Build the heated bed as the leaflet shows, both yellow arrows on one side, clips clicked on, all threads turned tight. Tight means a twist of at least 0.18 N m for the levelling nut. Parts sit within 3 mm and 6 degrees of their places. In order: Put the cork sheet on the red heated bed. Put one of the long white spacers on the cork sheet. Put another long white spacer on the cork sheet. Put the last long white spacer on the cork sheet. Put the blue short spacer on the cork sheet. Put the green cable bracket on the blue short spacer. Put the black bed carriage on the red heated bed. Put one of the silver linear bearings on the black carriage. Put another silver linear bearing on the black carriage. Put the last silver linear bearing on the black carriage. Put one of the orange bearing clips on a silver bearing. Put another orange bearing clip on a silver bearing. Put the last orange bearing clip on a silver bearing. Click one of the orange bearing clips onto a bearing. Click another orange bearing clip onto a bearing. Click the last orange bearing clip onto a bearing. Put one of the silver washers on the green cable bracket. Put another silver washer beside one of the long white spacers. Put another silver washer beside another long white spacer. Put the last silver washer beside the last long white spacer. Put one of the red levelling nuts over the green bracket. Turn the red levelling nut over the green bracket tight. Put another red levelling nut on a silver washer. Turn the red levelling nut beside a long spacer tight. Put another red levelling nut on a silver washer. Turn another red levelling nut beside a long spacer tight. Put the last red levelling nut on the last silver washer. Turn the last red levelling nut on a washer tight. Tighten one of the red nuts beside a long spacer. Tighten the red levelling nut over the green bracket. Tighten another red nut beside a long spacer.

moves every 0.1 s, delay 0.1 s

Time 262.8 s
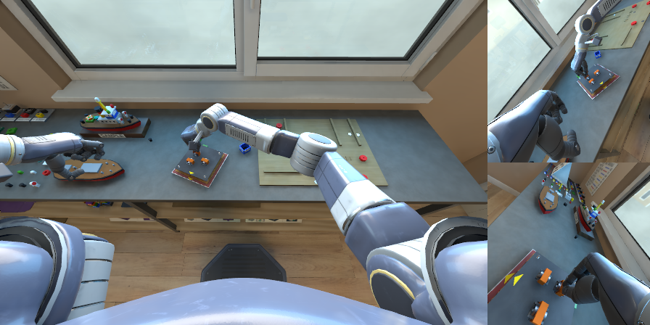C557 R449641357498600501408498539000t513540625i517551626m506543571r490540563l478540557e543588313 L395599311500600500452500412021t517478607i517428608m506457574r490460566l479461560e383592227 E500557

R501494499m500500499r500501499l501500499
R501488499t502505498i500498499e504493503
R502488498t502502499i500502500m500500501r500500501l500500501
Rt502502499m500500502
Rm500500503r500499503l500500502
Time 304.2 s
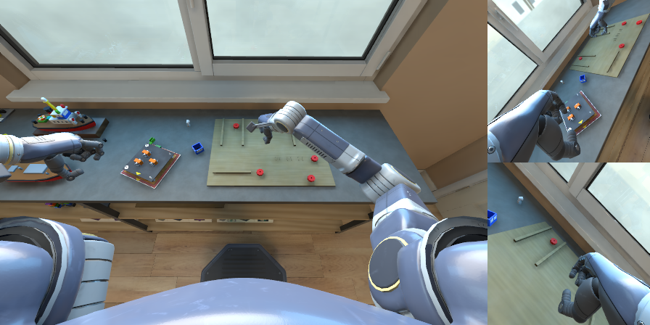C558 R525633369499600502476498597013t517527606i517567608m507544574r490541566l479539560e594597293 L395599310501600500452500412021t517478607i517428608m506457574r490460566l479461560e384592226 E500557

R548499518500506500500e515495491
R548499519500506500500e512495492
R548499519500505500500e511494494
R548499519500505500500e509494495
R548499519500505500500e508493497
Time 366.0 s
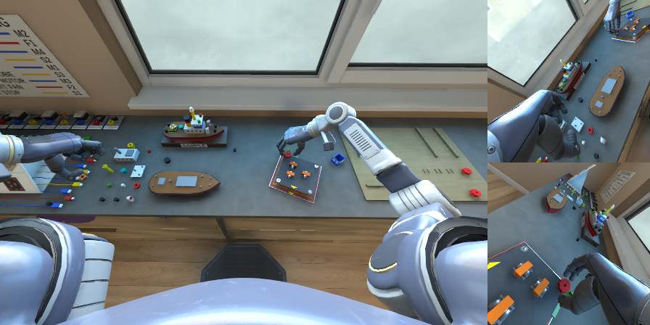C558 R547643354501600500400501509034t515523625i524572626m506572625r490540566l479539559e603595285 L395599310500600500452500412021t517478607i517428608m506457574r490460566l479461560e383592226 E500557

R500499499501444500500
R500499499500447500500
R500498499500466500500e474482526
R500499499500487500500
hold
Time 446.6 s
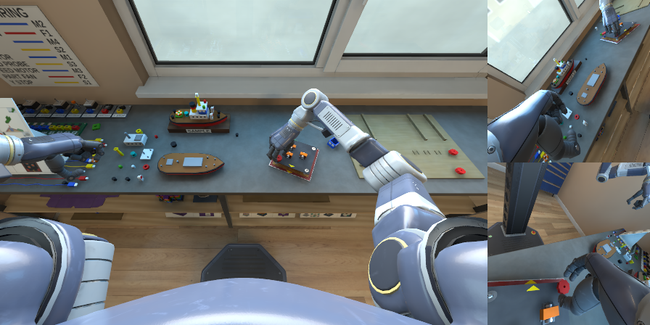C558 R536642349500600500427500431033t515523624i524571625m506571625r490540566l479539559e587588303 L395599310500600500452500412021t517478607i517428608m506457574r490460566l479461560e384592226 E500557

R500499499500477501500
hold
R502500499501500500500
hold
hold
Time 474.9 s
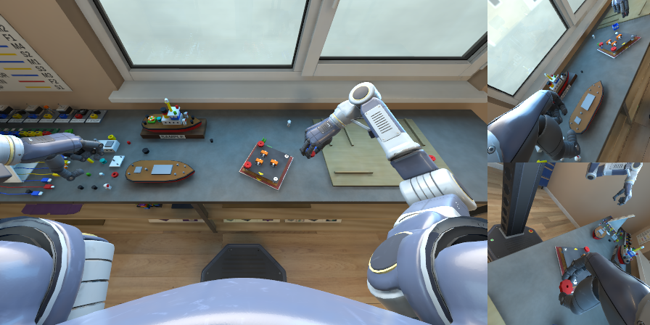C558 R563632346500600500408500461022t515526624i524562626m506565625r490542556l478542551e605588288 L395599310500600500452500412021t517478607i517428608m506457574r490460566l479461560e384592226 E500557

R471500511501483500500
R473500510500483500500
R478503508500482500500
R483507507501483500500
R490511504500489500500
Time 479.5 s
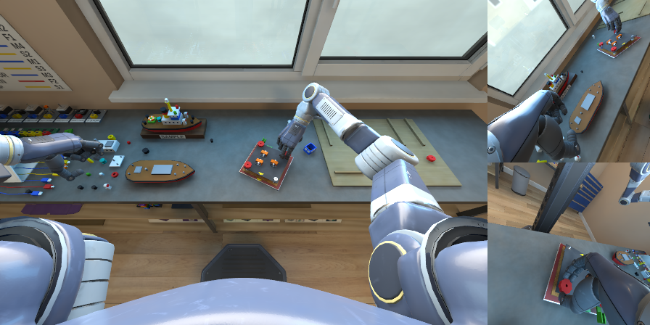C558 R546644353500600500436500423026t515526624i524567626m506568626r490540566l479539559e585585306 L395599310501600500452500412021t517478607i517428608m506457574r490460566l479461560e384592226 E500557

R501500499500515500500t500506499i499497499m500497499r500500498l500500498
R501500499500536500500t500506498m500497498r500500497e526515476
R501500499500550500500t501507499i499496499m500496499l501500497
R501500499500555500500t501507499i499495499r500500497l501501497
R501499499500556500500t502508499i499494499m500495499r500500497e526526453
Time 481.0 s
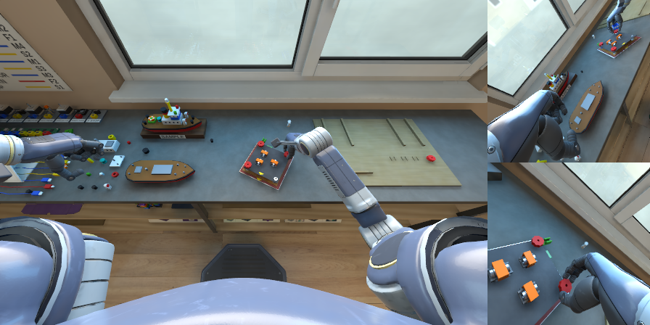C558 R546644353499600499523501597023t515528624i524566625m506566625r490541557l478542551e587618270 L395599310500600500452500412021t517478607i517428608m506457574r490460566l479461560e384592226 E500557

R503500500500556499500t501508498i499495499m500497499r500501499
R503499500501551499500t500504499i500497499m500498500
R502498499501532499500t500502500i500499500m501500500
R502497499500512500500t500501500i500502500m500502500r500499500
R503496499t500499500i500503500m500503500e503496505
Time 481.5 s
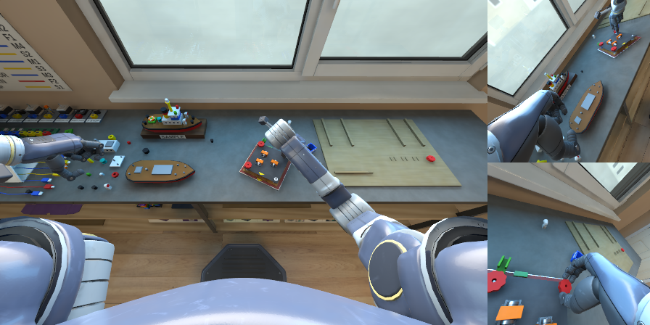C558 R546644353500600500581500559025t515526625i524566626m506566625r490542556l478542551e576617282 L395600310501600500452500412021t517478607i517428608m506457574r490460566l479461560e384592226 E500557

R502496499500493500500t500498499i500504500m499504500
R501497499500473500500t500498499i500504500
R500499499500454500500m500502500e527505469
R500500499500445500500t500498500i500502500r500500503l500498504
R500500499500444500500m501501500r500499503l500499503e531497470
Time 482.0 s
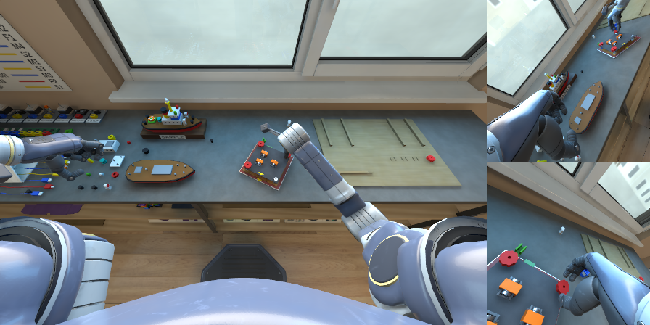C558 R547643354500600499535501594032t515523624i524571625m506570625r490541557l478541552e586618272 L395600310501600500452500412021t517478607i517428608m506457574r490460566l479461560e384592226 E500557

R500499499500444501500r500499507l501498506
R501499499500445501500l500500503
R501500499501447501500r500500503l500500503
R501500499500448501500r500500502l500500502
R500499499500448501500r500500502
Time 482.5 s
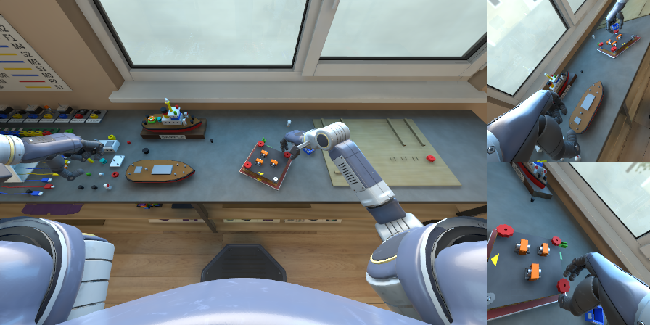C558 R546643353501600499439501579034t515522624i524571626m506571625r490540563l478540558e601609269 L395600310501600500452500412021t517478607i517428608m506457574r490460566l479461560e384592226 E500557

R500498500500448501500
R500499500500447501500r500500502l501500501
R500499500500445502500e492473543
R500499500500444501500l500499501
R500498500501444501500l500499501
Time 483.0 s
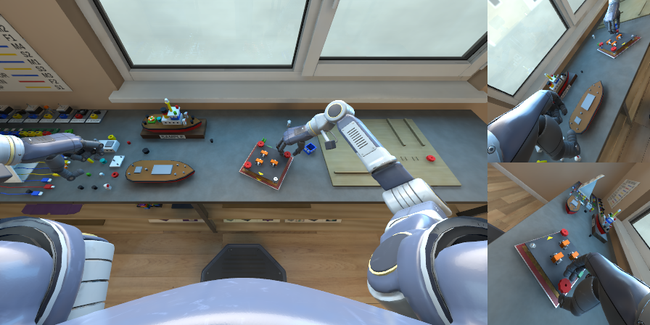C558 R547643354501600499401500490034t515522624i524571626m506571625r490540566l479540559e599595289 L395600310500600500452500412021t517478607i517428608m506457574r490460566l479461560e384592226 E500557

R499499499500444501500
R500499499500446500500e464472542
R500499499500464500500
R501499499500486500500
hold
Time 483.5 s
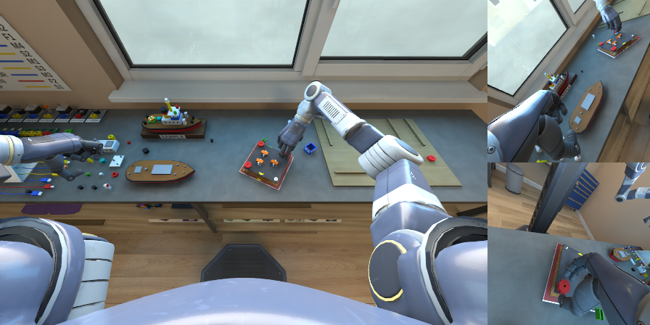C558 R546642353500600499434499425034t515522624i524571626m506571625r490540566l479539560e586584306 L395599310501600500452500412021t517478607i517428608m506457574r490460566l479461560e384592225 E500557

hold
hold
hold
hold
R500500499
hold
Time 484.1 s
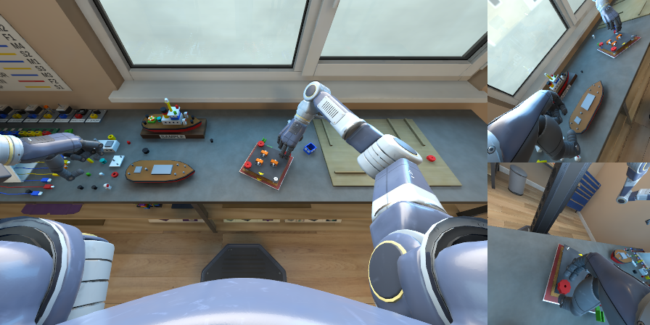C558 R546642353500600499434499425034t515522624i524571626m506571625r490540566l479539560e586584306 L395599310501600500452500412021t517478607i517428608m506457574r490460566l479461560e384592226 E500557

R501500499
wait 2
R500502499501499500500t500504500i500494500m500496500
R500504499501498500500
R501503499m500496500
R501501499500505500500t500501500m500500501
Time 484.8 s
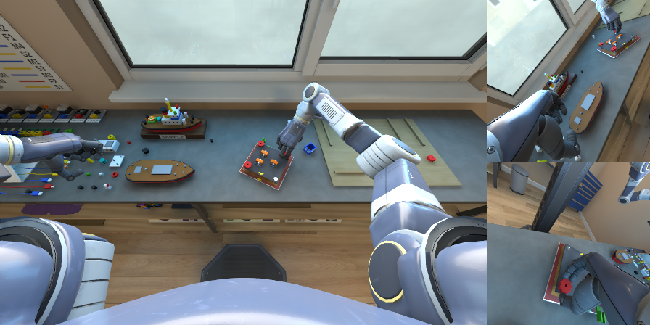C558 R546644354500600500435500424027t515526624i524567626m506568625r490540566l479539560e585584306 L395599310501600500452500412021t517478607i517428608m506457574r490460566l479461560e384592226 E500557

R501500499500525500500t500502499i499497499m500499499r500500499l500500499
R501500499500545500500t501507499i499495499m500497499r500500497l501500497e532520468
R502500499500554500500t501508498m500496498
R501499499501555501500t501506499m500497499r500500497l501501497
R501499499501555501500t501506499i499494499m500496499r500500497l501500497e522526452
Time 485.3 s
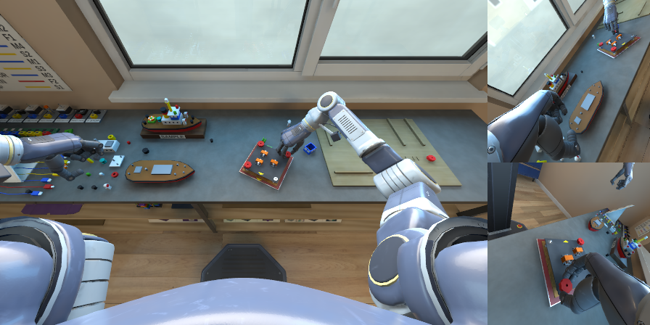C558 R546644354500600500400500491023t515528624i524566626m506567625r490540563l479539557e599596289 L395599310501600500452500412021t517478607i517428608m506457574r490460566l479461560e384592226 E500557

R501500499500555500500t501507499i499494498r500500497
R501500500500554500500t501506499r500500497l500500498
R501500500500552500500t501507498r500500497l500500498
R501500500500551500500l500500498
R501500500500550501500r499501498l500501498
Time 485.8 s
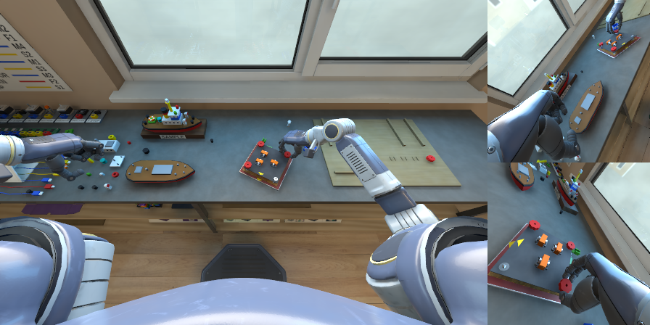C558 R546644354500600500438500578023t515528624i524565625m507567625r491540559l479539553e602608269 L395600310501600500452500412021t517478607i517428608m506457574r490460566l479461560e384592226 E500557

R501499500500552500500e479522492
R501499500500554500500t501509498i499493499m500495499r500501499l500501499
R501499500500556500500r500501499l500501499
R502499500500556499500e468509525
R502500500500556499500
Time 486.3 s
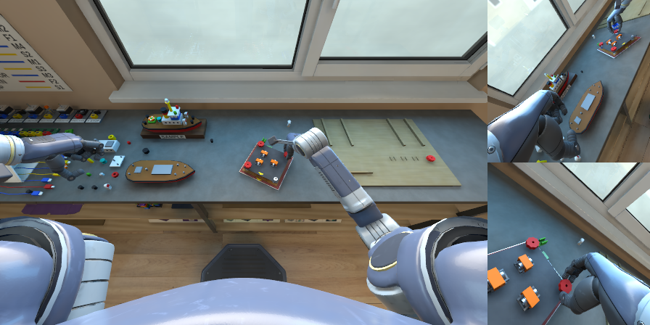C558 R546644354499600500523501597023t515527624i525565626m507566625r490541557l479541552e589617268 L395600310500600500452500412021t517478607i517428608m506457574r490460566l479461560e384592226 E500557

R502499500500556499500i498494498m499496498r500501499l500501499e468496539
R502499499500542499500t501505499i499498499m500499499
R501498499500520499500t500501500i500501500m500501500r500499500l500499500
R502496499t500499500i501502500m501502500r500499501l500499501
R502495499500499500500t500498500i500503500m500503500
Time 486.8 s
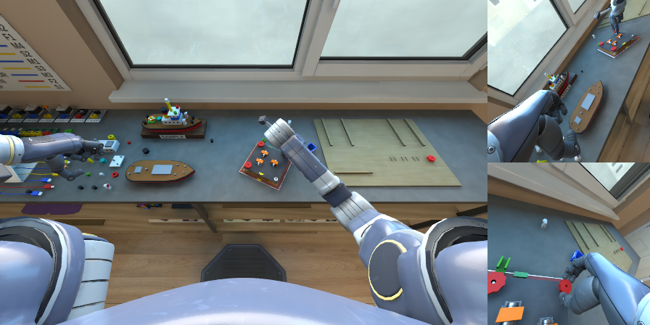C558 R546644353500600500581500559025t515526624i524565626m506566625r490541557l478541551e576617283 L395600310501600500452500412021t517478607i517428608m506457574r490460566l479461560e384592226 E500557

R501496499500484500500t500497499i500504500m500505500
R501499499500462500500e525504475
R501500499500449501500t500499500i500504500r500500502l500500502
R500500498500445501500t500499501r500501504l501498503e532499466
R500499499501444500500i499502500r500500505l501499505
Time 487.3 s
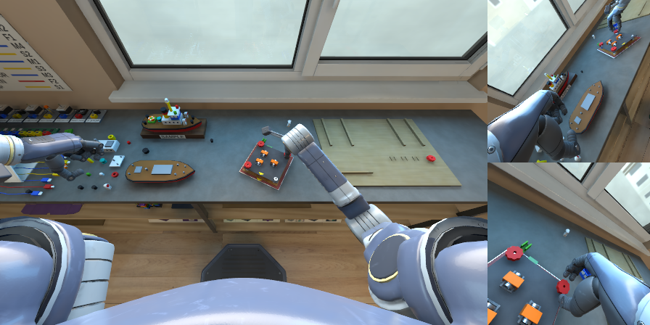C558 R546643354500600499525501597033t514523624i524571626m507571625r490541559l478540553e588617271 L395599310501600500452500412021t517478607i517428608m506457574r490460566l479461560e384592226 E500557

R500499499501444500500
R500499499500445501500l500500503
R501500499500447501500r500500502
R501500500500449501500l500500502
R501499500500450501500r500500502
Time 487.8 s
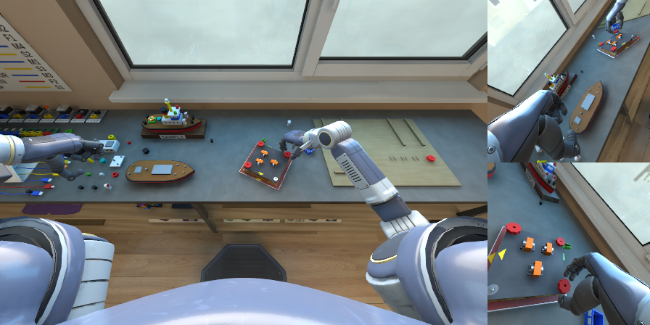C558 R546643353501600500439501579034t514522624i524572626m507571625r490541563l478539558e601609268 L395600310501600500452500412021t517478607i517428608m506457574r490460566l479461560e384592226 E500557

R501498500500449501500r500500502
R500498500500447501500
R499498500500445501500e488474545
R500499499501444501500
R500499499501445501500
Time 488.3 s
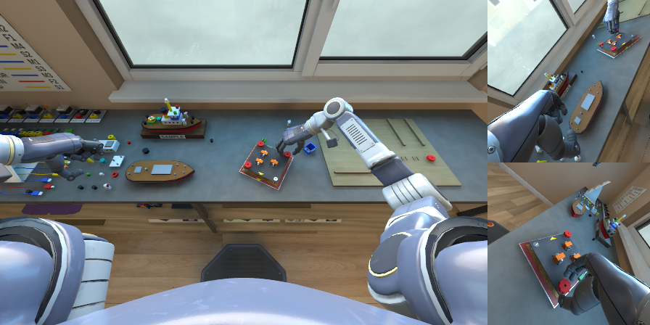C558 R546643354500600500402500481034t514522624i524572626m507571625r490541566l478540559e599593291 L395599310500600500452500412021t517478607i517428608m506457574r490460566l479461560e384592226 E500557

R500499499500445500500e465472545
R500500499500451500500t501506500i500494500m500496500
R500502500500471500500
R501505499500490500500m500496500
Rm500499500
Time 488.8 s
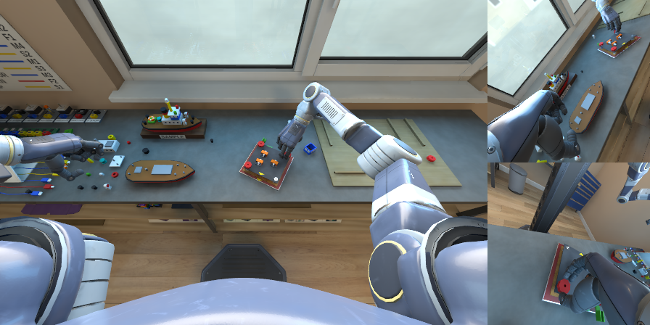C558 R546643354500600500435500424026t515526625i524567626m507568625r490541566l478540559e586584306 L395600310501600500452500412021t517478607i517428608m506457574r490460566l479461560e384592225 E500557

R502502498500509500500t500506498i500497499m500498499r500500499l501500499
R501501499500530499500t501509498i500496499m500497499r500500497l501500497e522511481
R501500499500547500500t501507498
R501500499501554501500t502508498i499495499m499496499r500500497
R501500499501556500500t502509498r500500497l500500498e529526453
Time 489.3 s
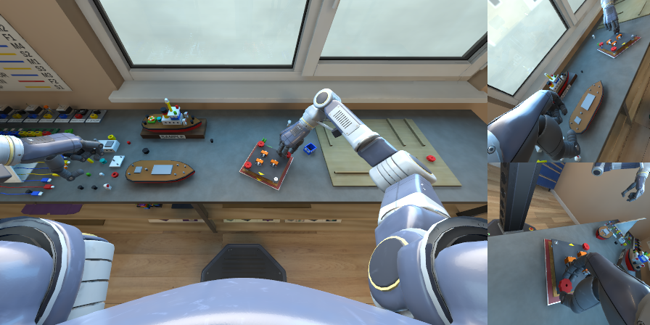C558 R546644354500600500407500464023t514528624i524566625m507567625r491541563l479540556e594589298 L395600310501600500452500412021t517478607i517428608m506457574r490460566l479461560e384592225 E500557

R501499499500556500500t502510498i499494499m500495499l500500498
R501500499500554500500r499500497l500500498
R500500499500552501500i499493498r499500497l500501498e508519463
R500500499500550501500l500501498
R500500499500548500500t502508498i498494498r500501498l500501498
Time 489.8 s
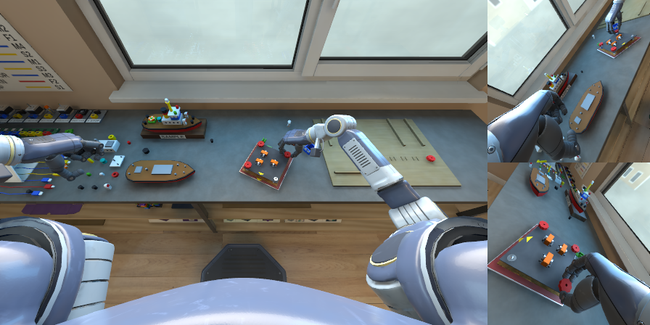C558 R546644354500600500426500567022t515529624i524566625m507567625r490540558l478541553e604604271 L395600310501600500452500412021t517478607i517428608m506457574r490460566l479461560e384592226 E500557

R500500500500548500500i498495499m500496499r500501498l500501498
R501500500500550500500t502508498
R501499500500553500500t502509498i499495499r500501499
R501500500500556500500
R502500500500557500500e466511525
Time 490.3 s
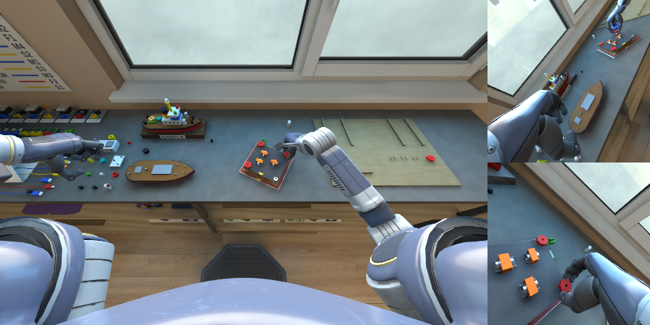C558 R546644354499600500502500600023t515528624i524566626m507566625r490542556l478542551e595614267 L395600310500600500452500412021t517478607i517428608m506457574r490460566l479461560e384592226 E500557

R502500500500556499500t502508498i499496499m500497499r500502499
R502500500499556499500t502507499m500498499r500501500e467496540
R502499500499542499500t501504499i500499499m500499499
R501498500500521499500t500501500i500501500m500501500r500499500
R502497499t500499500i500502500m500502500r500499500
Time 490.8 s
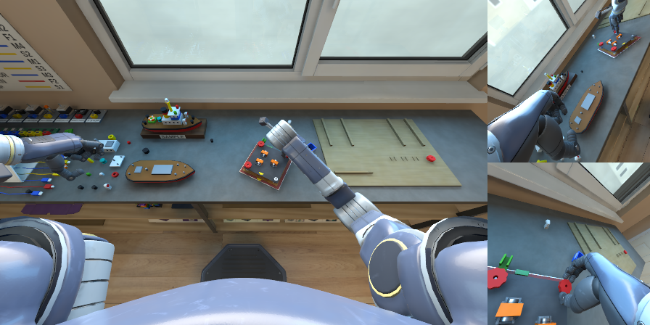C558 R546644354499600501579500561024t515527624i524565625m507566625r490543556l478542551e578616282 L395600310501600500452500412021t517478607i517428608m506457574r490460566l479461560e384592226 E500557

R502495499499500500500t501498499i500503500m500503500
R501496499499484500500t501497499i500504500m500504500
R500499499500462500500t500497500i500504500e524503476
R501500499500448499500i500503500r500499502l500499501
R501500498500445500500m500501500r500499506l501498505e532498467
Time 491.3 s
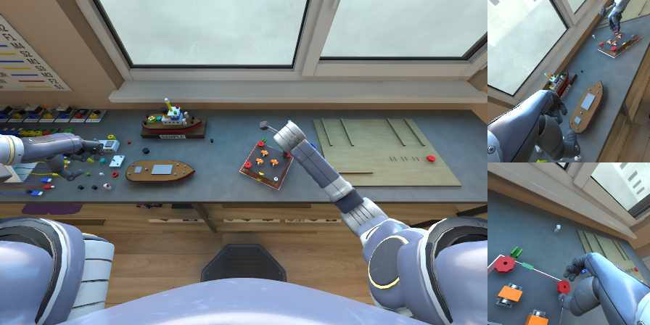C558 R546643354500600500544500590033t515522624i524571625m507571625r490542557l478541551e586617275 L395600310501600500452500412021t517478607i517428608m506457574r490460566l479461560e384592226 E500557

R500500498500444500500r500500505l500499504
R501500499500444500500r500499504l500499503
R501499500500446500500r500500502l500500502e534476495
R501500499500448501500r500500502
R501500499500449501500r500500502l501500502
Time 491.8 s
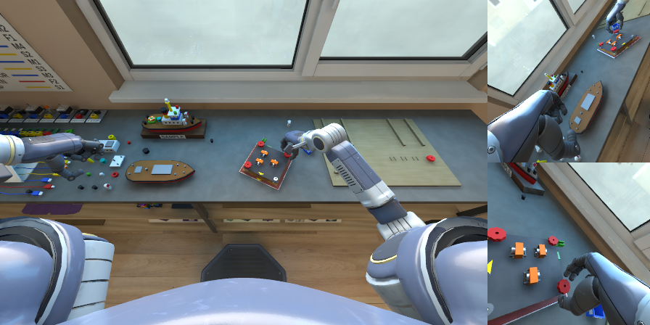C558 R546643353501600500447501585034t515522625i524571625m507571625r490541563l478540556e602607269 L395600310501600500452500412021t517478607i517428608m506457574r490460566l479461560e384592226 E500557

R502499500500449501500r500500502
R501498500500449501500r500500502l500500502
R500498500500447501500r500500502l500500502
R500499500500445501500
R499499500500444501500e478474548
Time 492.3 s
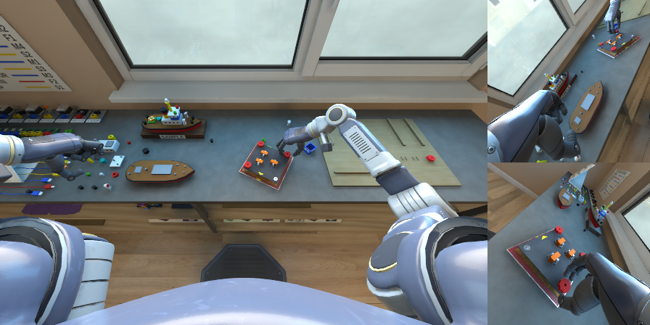C558 R546643354500600500400500503034t515522625i524571625m507571625r490541566l478540559e601595286 L395600310500600500452500412021t517478607i517428608m506457574r490460566l479461560e384592226 E500557

R499499499501444500500
R500499499501445500500
R500499499500452500500
R501499499500472500500e478485521
hold
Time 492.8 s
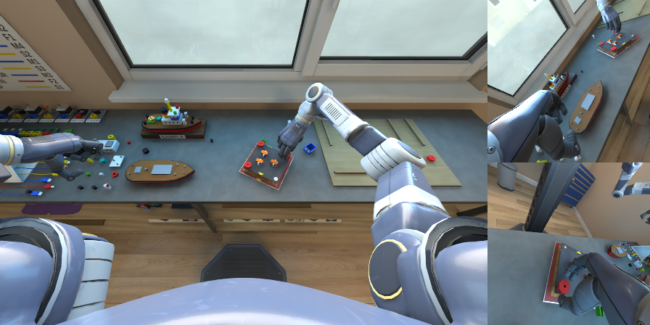C558 R546643353499600500433500425034t515522625i524571625m507571625r490541566l478540559e587584305 L395600310501600500452500412021t517478607i517428608m506457574r490460566l479461560e384592225 E500557

hold
hold
hold
R500503499500499500500t500502500i500499500m500499500
R500505499t500506500i500496500m500496500
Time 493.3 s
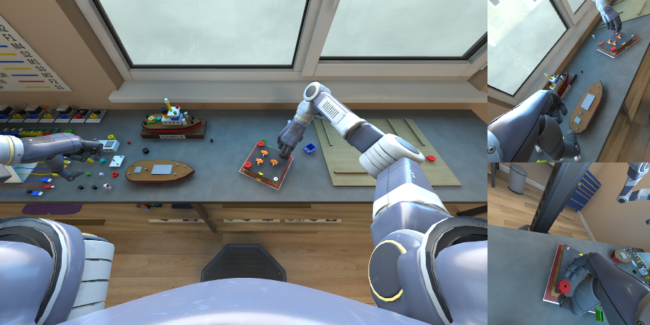C558 R546643354500600500434500425034t515522625i524571625m507571625r490541566l478540559e586584306 L395600310500600500452500412021t517478607i517428608m506457574r490460566l479461560e384592226 E500557

R500503499500500499500
R501500499500505499500i500496500m500496500
R501500499500524500500t500503499i500499500m499500500
R501500499501545500500t501507498i500498499m499498499r500500498l500500498e533519468
R501500498501554500500t501511497i499496499m500496498r500500497
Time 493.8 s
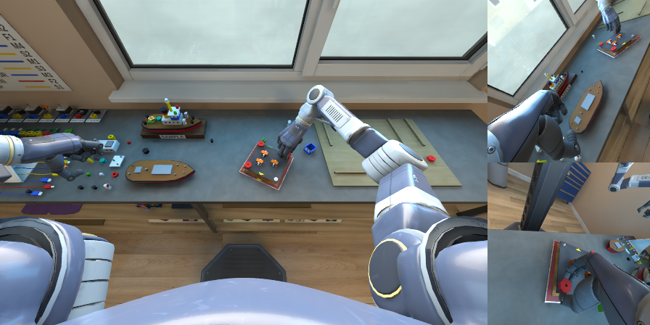C558 R546644353501600500418501443025t515527624i524567625m506568625r490541566l478540559e589586303 L395600310501600500452500412021t517478607i517428608m506457574r490460566l479461560e384592225 E500557

R501499498500555501500t502509498l501500497
R500499499500556501500t502510498i499494499m500495499r500500497e525524453
R500499499501556500500t503509498r500500497l501501498
R500499499501553500500l501500498
R500499499500549501500r500500497l500500498
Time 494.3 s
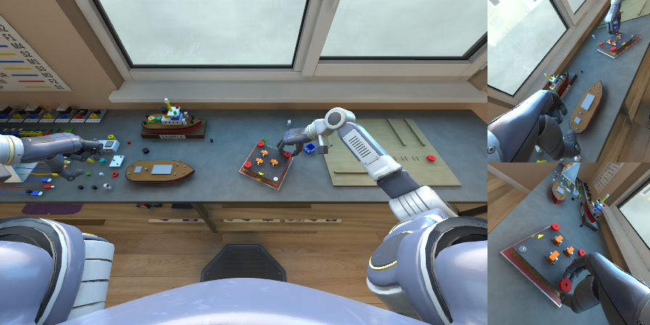C558 R546644354501600500409501541023t514529624i524567625m506567625r491541561l479540556e604598279 L395599310501600500452500412021t517478607i517428608m506457574r490460566l479461560e384592226 E500557

R500499499500548501500
R500499499500548500500r499500497l500500498
R500499500501550500500
R500499500501553500500r500501498l500501498
R500499500500555500500e467519513
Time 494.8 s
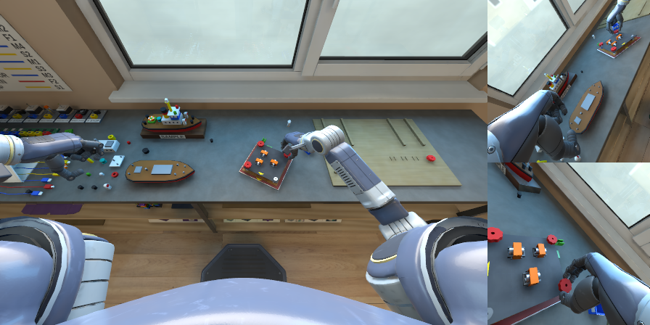C558 R546644354500600500488500599023t515528624i524567625m506566625r490540558l479540553e596613268 L395599310500600500452500412021t517478607i517428608m506457574r490460566l479461560e383592226 E500557

R501499500500556500500
R501499500500556499500t502511498r499501499l500501499e465505533
R501499500499556499500
R501498500500547499500t501506498i500498499m500498499r500501500
R501498499500526499500t500501500i500501500m500501500r501500501l500499501
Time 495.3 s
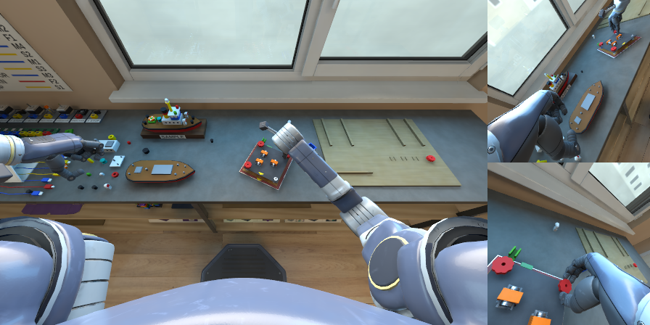C558 R546644354499600501576500565024t514527624i524566625m506566625r490542556l478542551e579616282 L395600310500600500452500412021t517478607i517428608m506457574r490460566l479461560e384592226 E500557

R501497499t501499500i500502500m500502500r501499501
R502495499t501498500i500503500m500503500
R502496499499488500500t501497500i500504500m500504500e510497497
R501499499499466500500m500503500e524501481
R501500499500451500500r500499502l501500502
